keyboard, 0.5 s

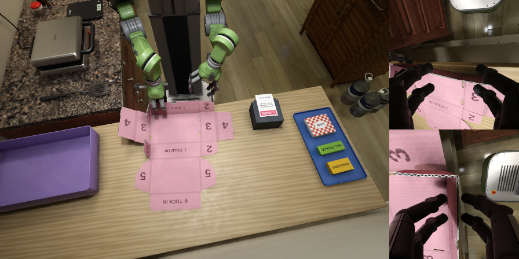R -194 840 534, 0 99 -11, -4 11 99, 22, tips 18 -18 147, 18 19 146, -18 19 147, -18 -19 147. L -9 786 579, -37 92 -11, 93 37 0, 65, tips 19 41 147, 18 -40 146, -18 -40 147, -18 41 146. Base. Camera 897, -4 90 43, 100 4 0

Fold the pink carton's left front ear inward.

R> a1 s1 x16 thumb 0 7 0 index 0 -5 0 middle 0 -6 0 ring 0 6 0 L> a1 s1
